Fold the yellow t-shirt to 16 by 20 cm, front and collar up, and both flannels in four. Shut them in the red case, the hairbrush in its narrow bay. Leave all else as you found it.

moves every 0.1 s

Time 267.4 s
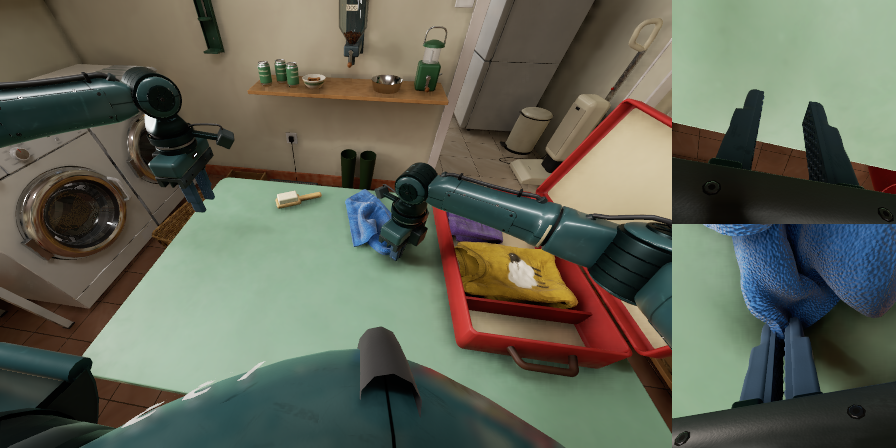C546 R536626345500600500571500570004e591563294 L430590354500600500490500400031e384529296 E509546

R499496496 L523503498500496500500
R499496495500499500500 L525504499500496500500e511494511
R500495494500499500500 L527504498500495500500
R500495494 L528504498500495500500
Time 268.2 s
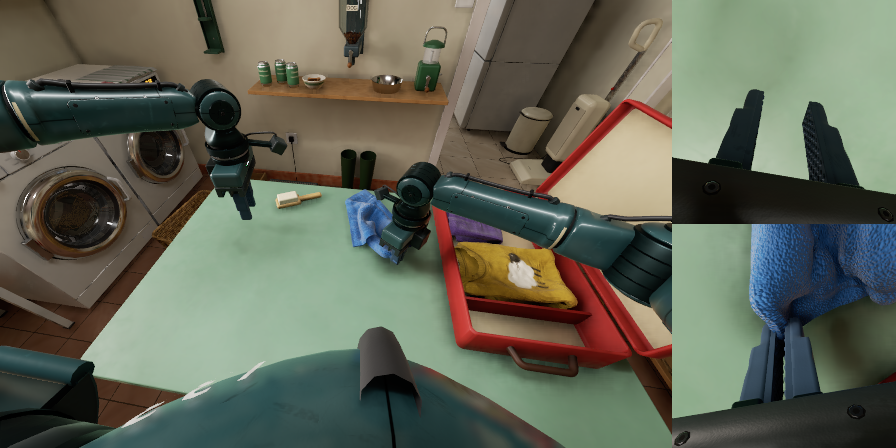C546 R535622339500600500570500572004e594562293 L454594352500600499506500400031e396528307 E509546

R498496485 L530506499501493500500
R498497484 L529506499500494500500e520497513
R497497484 L527505499500494500500
R497498484499500500500 L525505499500494500500
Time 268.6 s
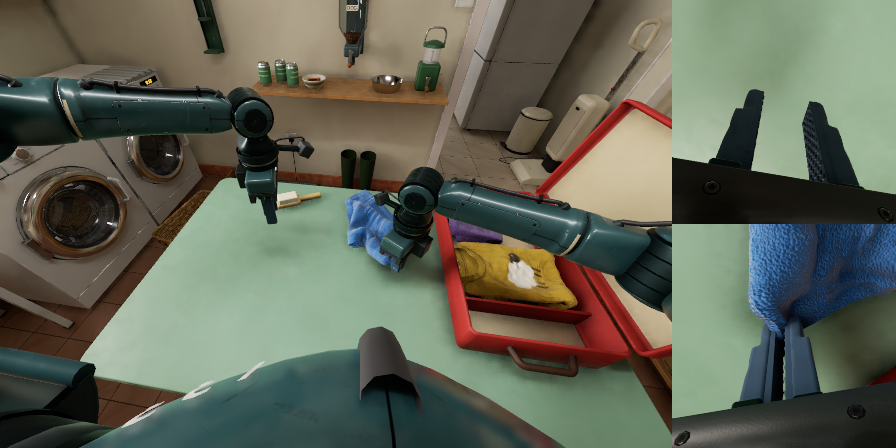C546 R534621333500600500570500572004e596562291 L467596351499600500516500401031e405527312 E509546

R497498484 L523506499500495499500
R498498485 L521505499500496499500
R498498486 L518504499500496500500
R498498487 L516504499500497500500
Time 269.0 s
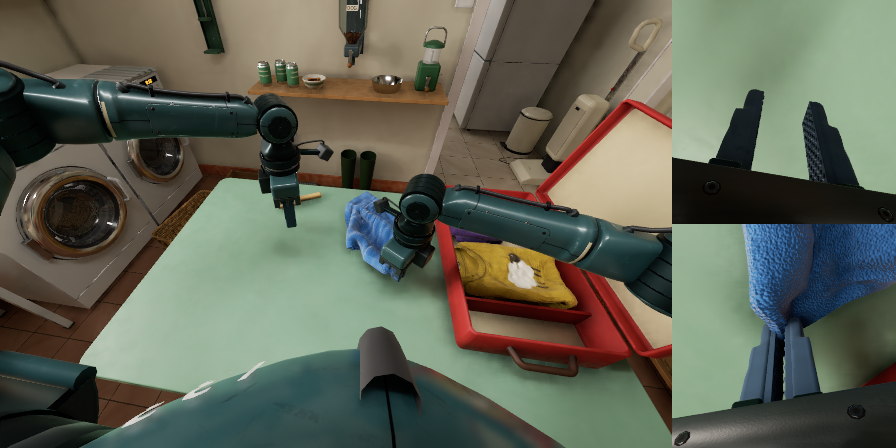C546 R533620326500600500570500572004e598562290 L476598351500600500523500403031e411528316 E509546

R498499488 L514504500500497500500
R498499490 L513503500500497500500
R498499491 L512502500501498500500e511498504
R499499491 L511502499501498500500e509498503
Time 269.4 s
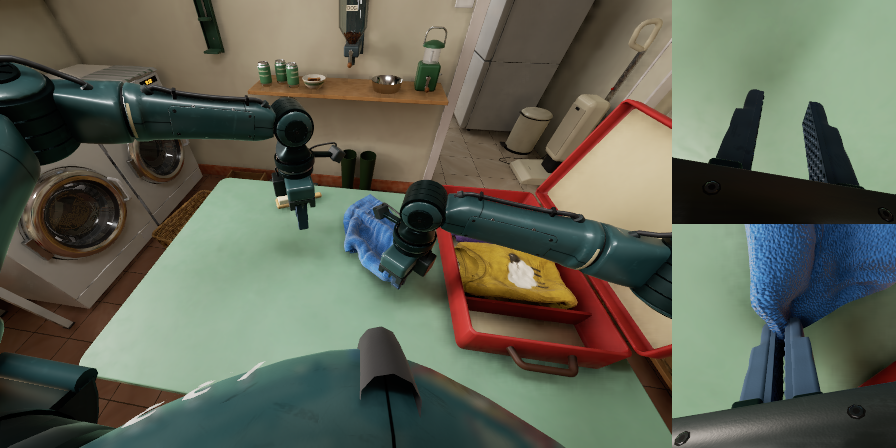C546 R532619321500600500570500572004e599563289 L482600351500600500526500404031e416529318 E509546

Le506499502
R500500498 L502501500
hold
hold
hold
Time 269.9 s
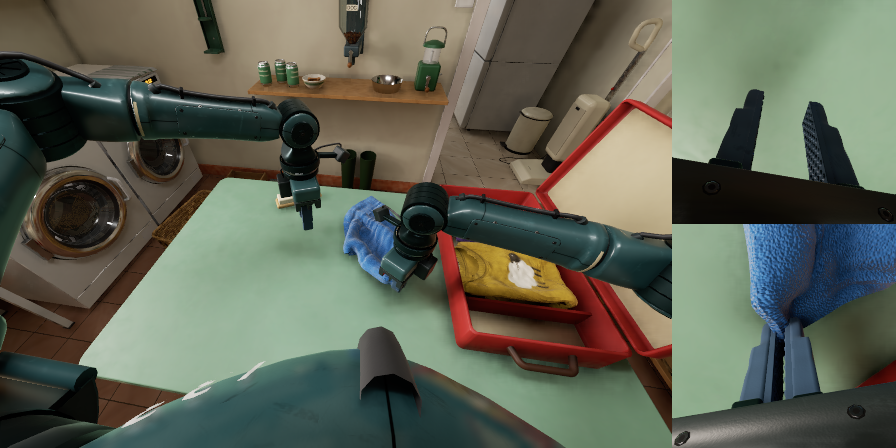C546 R532619320500600500570500572004e600563289 L483600351500600500528500404031e418528319 E509546

R498496502500499500500 L497499499500501498500
R497491503500498500500 L495497497500502496500
R496488504500497500500e499491504 L494496496501502495500
R496488503500497501500 L494496496501502494500
